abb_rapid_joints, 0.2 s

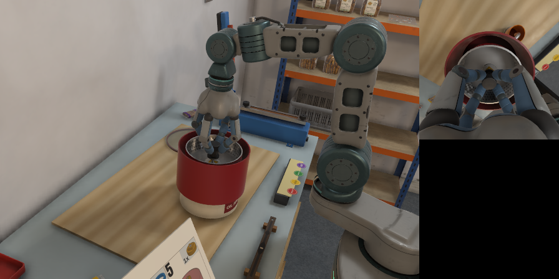R joints 21 -19 0 108 -1 72 -173, 533 -70 195, 0 0 -100, -99 15 0, 26, tips 0 -22 157, 22 0 157, 0 23 157, -22 0 157. Torso joints 555. Base. Camera 272 756 695, 28 -83 -49, -93 -36 9
MoveAbsJ [21.1,-18.9,-0.1,108.4,-0.7,71.9,-172.6], vmax, fine, tool0;
g_MoveTo 25.7;
Set_thumb [0.0,-22.1,156.5];
Set_index [22.5,0.0,157.0];
Set_middle [0.0,22.5,156.9];
Set_ring [-22.1,0.0,157.1];
Set_torso [555.4];
Set_base [0.0,0.0,0.0];

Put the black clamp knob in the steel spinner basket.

MoveAbsJ [21.2,-18.9,-0.1,108.8,-0.7,71.4,-172.7], vmax, fine, tool0;
g_MoveTo 10.9;
Set_thumb [0.0,-10.7,151.5];
Set_index [4.7,0.0,147.9];
Set_middle [0.0,4.8,147.8];
Set_ring [-4.5,0.0,148.1];
Set_base [0.1,0.0,0.0];
